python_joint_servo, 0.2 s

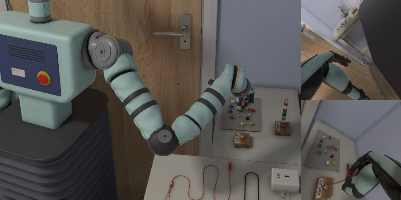R joints -28 43 53 114 88 -90 24, 246 -604 142, 1 0 -100, 94 -33 1, 3, tips 14 27 90, 15 49 91, 5 37 56. L joints -8 -2 -24 144 67 -130 11, 248 60 81, 0 0 -100, -42 91 0, 81, tips 13 10 103, 18 -89 104, 3 -90 105. Torso joints 253. Base. Camera -1062 -901 1102, 74 36 -57, 42 -91 -4
right.servo_j([-0.480, 0.753, 0.927, 1.991, 1.537, -1.567, 0.412])
right.gripper.move(0.003)
right.move_thumb(0.014, 0.027, 0.090)
right.move_index(0.015, 0.049, 0.091)
right.move_middle(0.005, 0.037, 0.056)
left.servo_j([-0.140, -0.032, -0.423, 2.511, 1.164, -2.278, 0.187])
left.gripper.move(0.081)
left.move_thumb(0.013, 0.010, 0.103)
left.move_index(0.018, -0.089, 0.104)
left.move_middle(0.003, -0.090, 0.105)
torso.move(0.253)
base.move(0.000, 0.000, 0.000)

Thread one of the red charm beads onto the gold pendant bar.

right.servo_j([-0.491, 0.744, 0.939, 1.982, 1.545, -1.565, 0.388])
right.gripper.move(0.000)
right.move_thumb(0.015, 0.030, 0.089)
right.move_index(0.015, 0.048, 0.090)
left.servo_j([-0.141, -0.031, -0.422, 2.510, 1.162, -2.273, 0.183])
